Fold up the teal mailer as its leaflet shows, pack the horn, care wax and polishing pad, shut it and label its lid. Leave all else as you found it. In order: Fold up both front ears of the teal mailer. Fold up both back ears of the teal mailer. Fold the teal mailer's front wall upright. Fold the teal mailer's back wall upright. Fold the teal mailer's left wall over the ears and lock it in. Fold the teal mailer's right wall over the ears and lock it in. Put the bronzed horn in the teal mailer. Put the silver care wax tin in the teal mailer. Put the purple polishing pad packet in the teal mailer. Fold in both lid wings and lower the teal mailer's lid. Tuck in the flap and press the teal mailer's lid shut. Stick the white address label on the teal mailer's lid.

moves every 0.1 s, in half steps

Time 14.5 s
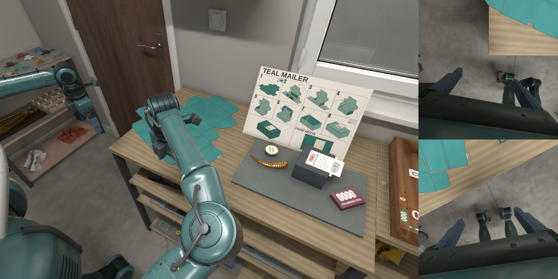C544 R475631357500600500575500434110e503589288 L385639419500600501575500434110e322587378

hold
B504499505
B515498516
B530497531
B544496546
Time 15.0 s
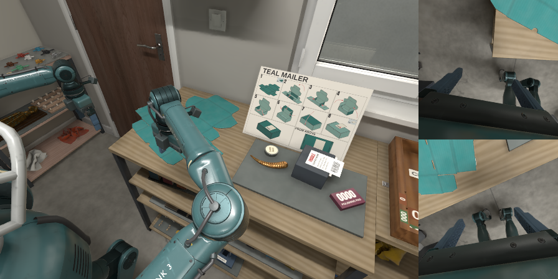C544 R475631364500600501578500437110e507589298 L382639422500600501578500437110e322587378

B553495556
B557495560
B557495560
B553495556
B544496547
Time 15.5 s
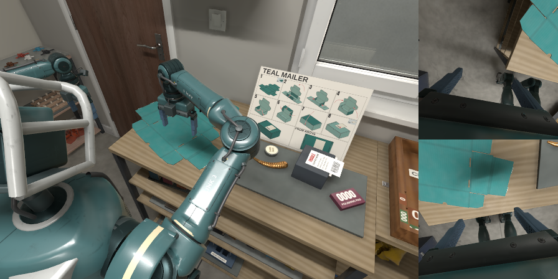C544 R474632404500600500590500457110e519589342 L370639438500600501590500457110e321587381

B532497534
B517498519
hold
hold
hold
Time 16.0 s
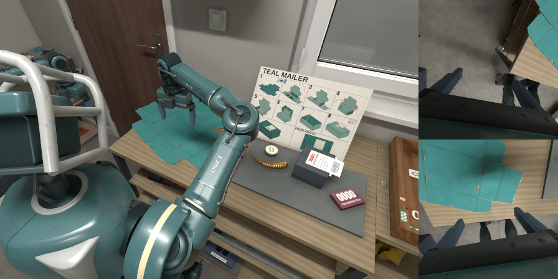C544 R472631412500600500592500462110e521589356 L367639441500600501592500462110e321587382

hold
hold
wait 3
L496500500
L491502500499498497500
L488502498500496496500e488506489
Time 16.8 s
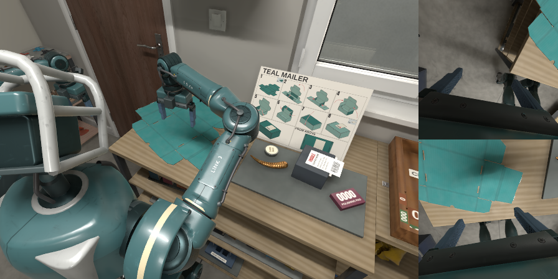C544 R472631412500600500592500462110e521589356 L366639441500600501592500462110e320588381

L483504497501494494500e485506485
L480506495501494494500e484510484
L478508495500494491500e482516483
L478510495500494491500e479520479
L480514495500494488500e478524481
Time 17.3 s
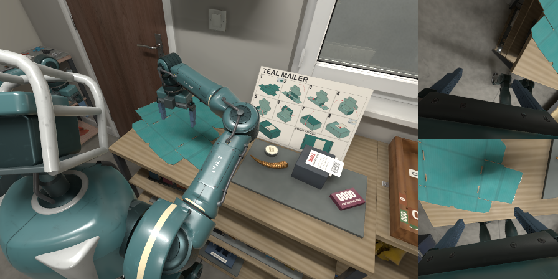C544 R472631412500600500592500462110e521590356 L361641440508600501594493467110e315591377

L482516495501496487500e478528481
L486520492499496486500e478532481
L490524492498496483500e479538484
L498528492499498481500e482540488
L507530492499500481500
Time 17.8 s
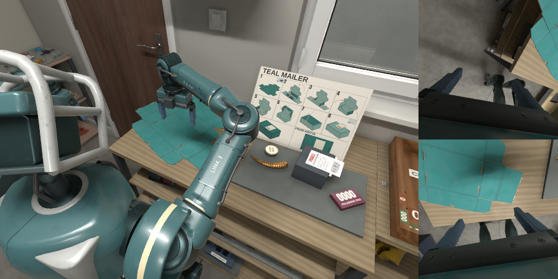C544 R472631412500600500592500462110e521589356 L358647438523597501593478470110e309601372

L517532494499502481500
L528532495497504480500e494548503
L539530496498508478500e497554510
L549528498498510478500e500556516
L561524497500512479500
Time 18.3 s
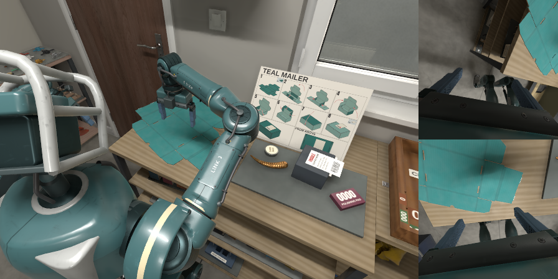C544 R472631412500600500592500462110e521589356 L366656437542591498585460466110e308615373

L568522497500516479500e510548526
L574516498501518482500e516544532
L582510497503520483500e522536538
L585504495503522486500e524522539
L582500493504524489500e528514541
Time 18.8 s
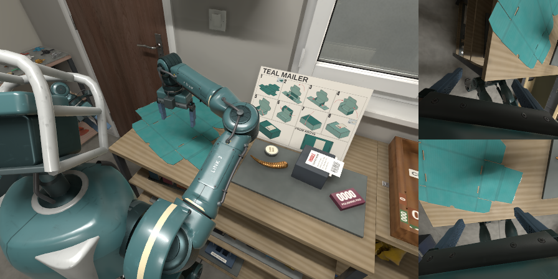C544 R472631412500600500592500462110e521589356 L387659436555583490570448451110e313625382

L572496494506524494500e531508543
L550498500507522504500e532504541
L518500512509518517500e530492537
L493502521510514524500e525488530
L483498527512512527500e526482531
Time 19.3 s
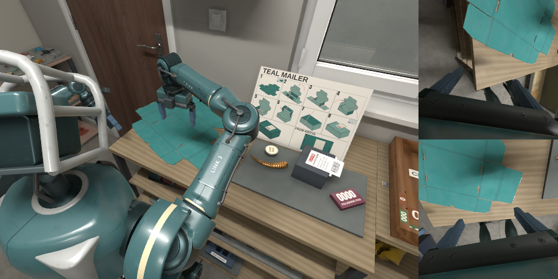C544 R472631412500600500592500462110e521589356 L397659438545588486563457435110e321625392

L480494528511512529500e526480528
L477488529511510529500e523476524
L476486526510508526500e519474520
Re501500498 L476482526509506525500e518472517
L477480524510504524500e519472515
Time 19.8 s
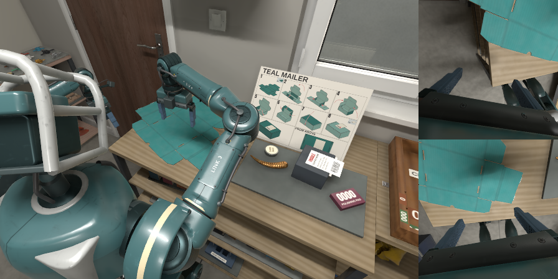C544 R472631412500600500592500462110e521589356 L391656445520598492565481427110e327618398

L479480521509502521500e513474510
L480480516507502520500e513480510
L482480515506502517500e513484510
L486484513505500512500e507482504
L488488509504500509500
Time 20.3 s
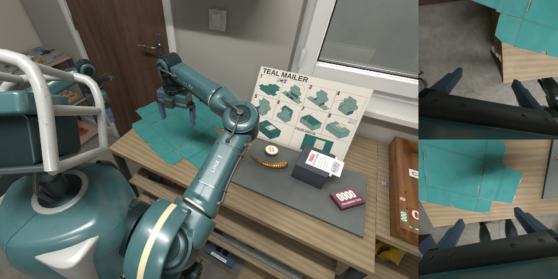C544 R472631412500600500592500462110e521589356 L387651449504600498566496425110e330613401

L492490507503500506500
hold
hold
L500500500499500502500
R498500499
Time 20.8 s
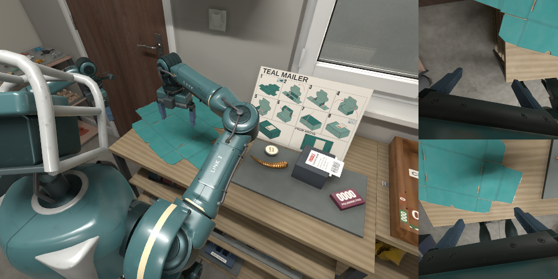C544 R472631412500600500592500462110e521589356 L385649450500600500566500425110e331612401

R494502499500502504500
R486504497498506508500
R476506494498510512500
R466506490495514518500e503502499
R458504488492520523500e504500497
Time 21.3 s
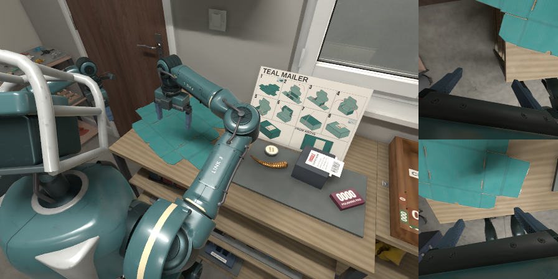C544 R468632411493600499590506457110e522590356 L385649450500600500566500425110e331612401

R450502486489524528500e506502497
R442502481487528532500e508506498
R434496479482534536500e508506498
R429488476476538539500e511510497
R426480477469542542500e511510497
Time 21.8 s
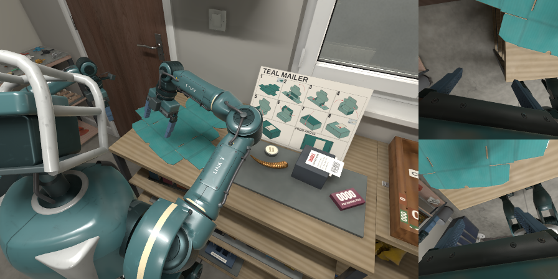C544 R452632406463593492570522433110e523592356 L385649450500600500566500425110e331612401

R423470478461548545500e511512497
R424462480453552547500e514512496
R426452484444556547500e514514496
R432442490434558548500e514514496
R439434498425558548500e515514494
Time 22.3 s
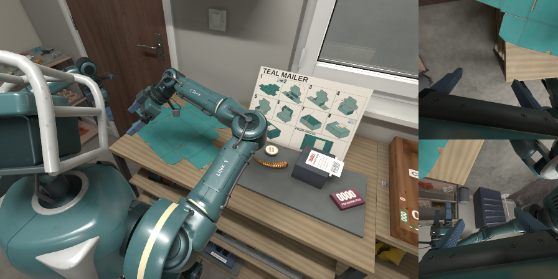C544 R432622401423563486522505403110e527595354 L385649450500600500566500425110e331612401

R451430509415558549500e515512494
R464430523405558548500e517518494
R477432537395556549500e516520495
R488438550389554550500e514518496
R501448564381552553500e511518497
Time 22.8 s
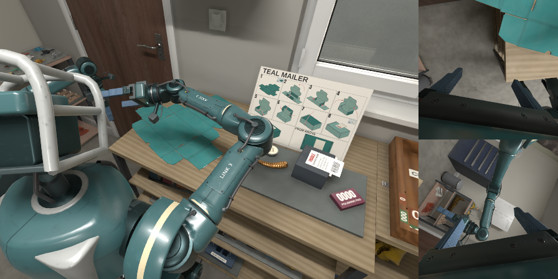C544 R421602408401510506488419443110e530598353 L385649450500600500566500425110e331611401

R512462573376548554500
R522480579373544555500
R530500578369542558500
R534526574367540558500
R536548566367538558500
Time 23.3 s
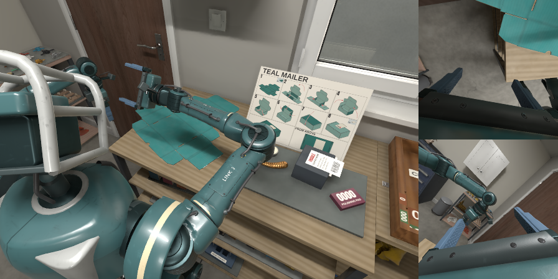C544 R427599429413494549535423553110e532604353 L385649450500600500566500425110e331612401

R537566553368540557500
R536578538373542551500
R536586525381544541500e495502504
R537588507392546529500e495488502
R542586491403546517500e496482500
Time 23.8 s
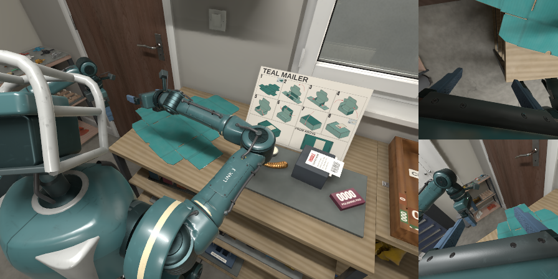C544 R436617438432527569573519565110e532606354 L385649450500600500566500425110e331612401

R547584478413546509500e497478498
R552580465421546502500
R553574454429546497500
R555564446433546492500
R554554441440544489500
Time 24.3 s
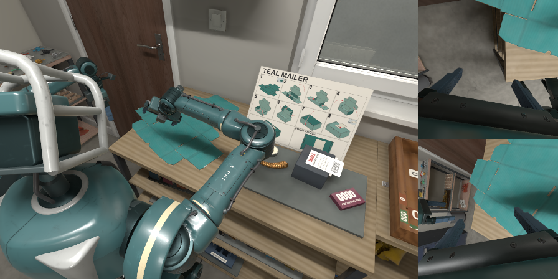C544 R451641428461576551587549492110e531600353 L385649450500600500566500425110e331612401

R550542439445542488500
R548532438450540486500
R546524439456536485500
R540516440462532486500
R535510446467530486500
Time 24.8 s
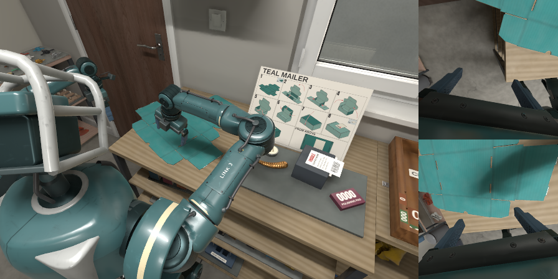C544 R464649411485596522579525444110e530595352 L385649450500600500566500425110e331612401

R532506451471526486500
R528502458477520487500
R522500464481516489500
R517498473484514491500
R512498482490510494500
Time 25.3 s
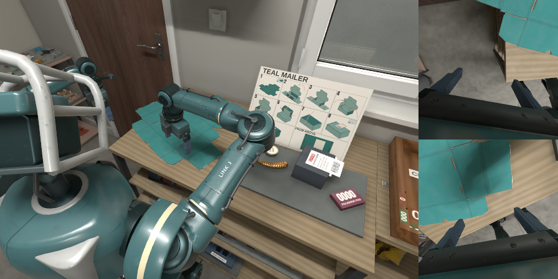C544 R470650400498600503568503427110e530592351 L385649450500600500566500425110e331612401

R506498490495506497500
R503500495497502498500
hold
hold
R499510502500500500460 L515506515500500500460
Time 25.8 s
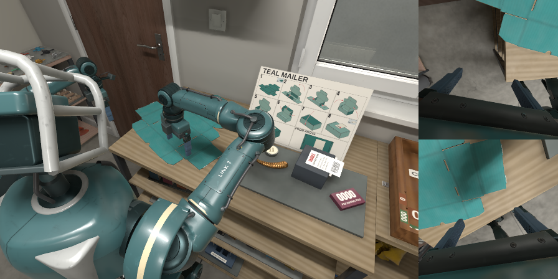C544 R471649399500600500566500425110e530592351 L385649450500600500566500425110e331612401

R500522500502500501460 L531512531500500500460
R500532500502500501460 L545518546500500500460
R500538500500500500460 L555520554500500500460
R498542499500500500460 L557524557500500500460
R500542500500500500460 L557530557502500501460
